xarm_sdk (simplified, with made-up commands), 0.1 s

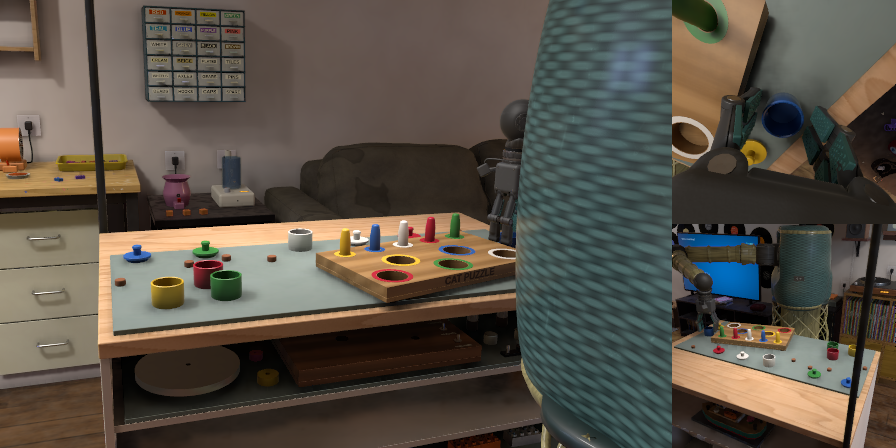R 555 -429 48, 0 0 -100, 4 -100 0, 66. Camera -240 675 380, 76 -61 -24, -62 -79 2
arm.set_servo_cartesian([555.4, -429.0, 48.1, -179.8, 0.0, 2.3])
arm.set_gripper_position(497)

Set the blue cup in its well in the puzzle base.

arm.set_servo_cartesian([555.4, -428.7, 47.5, -179.8, 0.0, 2.3])
arm.set_gripper_position(277)
